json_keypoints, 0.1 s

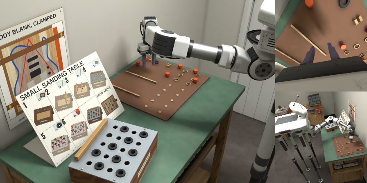R 797 -103 936, 0 0 -100, -52 -86 0, 43. Base. Camera 19 1117 1758, 47 -68 -57, -82 -57 0
{"arm": {"points": [796.8, -102.8, 1056.5, 813.7, -75.4, 936.6, 780.9, -129.6, 936.3]}, "base": [0.0, 0.0, 0.000]}

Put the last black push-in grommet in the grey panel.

{"arm": {"points": [811.8, -154.9, 1050.4, 829.3, -127.8, 930.6, 796.5, -182.0, 930.3]}, "base": [-0.1, 0.0, 0.000]}
